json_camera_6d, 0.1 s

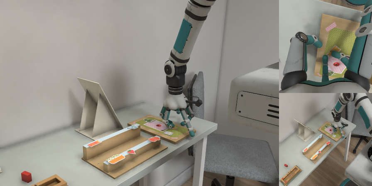R 156 140 1100, 6 95 31, -99 9 -7, 35, tips 0 -27 133, 113 -37 129, 15 19 129, -16 20 131, -113 -36 129. Base. Camera 451, 2 -96 -28
{"arm": {"position": [0.156, 0.140, 1.100], "rotation": [0.091, 0.309, -0.947, -0.994, 0.086, -0.067], "gripper": 0.035, "thumb": [0.000, -0.027, 0.133], "index": [0.113, -0.037, 0.129], "middle": [0.015, 0.019, 0.129], "ring": [-0.016, 0.020, 0.131], "little": [-0.113, -0.036, 0.129]}, "base": [0.000, 0.000, 0.000]}

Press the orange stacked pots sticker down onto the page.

{"arm": {"position": [0.158, 0.146, 1.101], "rotation": [0.089, 0.308, -0.947, -0.994, 0.093, -0.063], "gripper": 0.038, "thumb": [0.000, -0.027, 0.133], "index": [0.112, -0.036, 0.130], "middle": [0.015, 0.022, 0.134], "ring": [-0.016, 0.022, 0.133], "little": [-0.113, -0.036, 0.129]}, "base": [0.000, 0.000, 0.000]}
